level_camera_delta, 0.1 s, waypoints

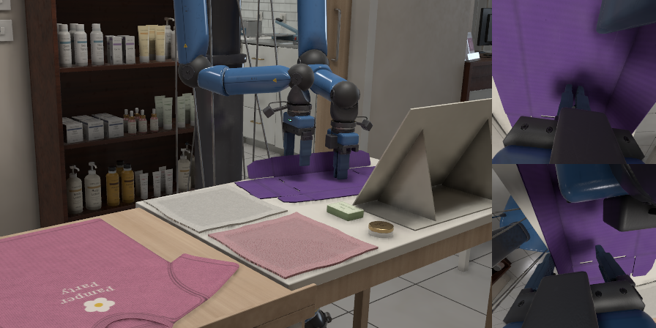R 150 434 1695, -1 100 0, 41 0 -91, 80. L 274 477 1687, 0 100 0, -37 0 93, 10. Base. Camera 1272, 0 26 97, 100 -2 0

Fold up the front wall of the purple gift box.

R507500486501501499499 L500509501500499500499 B500500500
